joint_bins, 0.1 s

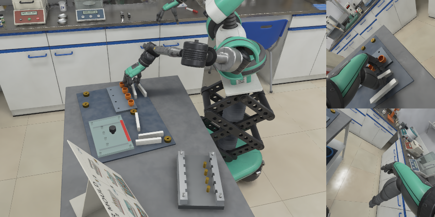R joints 15 79 39 137 86 -99 40, 390 -309 206, 0 0 -100, 100 0 0, 96, tips 15 -12 123, 21 106 124, 4 106 125, -13 107 122, -28 104 102. L joints -45 140 54 114 67 -66 95, 561 146 43, 0 0 -100, -96 -28 0, 19, tips 15 -30 124, 24 -63 125, 7 -63 125, -10 -40 66, -21 -39 60. Torso joints 162. Base. Camera 398 1369 844, 0 -79 -61, -100 -2 3

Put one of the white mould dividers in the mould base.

128 128 128 128 128 128 128 255 128 128 128 128 128 128 128 128 128 128 128 128 128 128 128 128 128 127 129 127 128 129 21 129 121 126 127 132 126 127 132 127 128 128 127 128 127 126 128 128 128 128
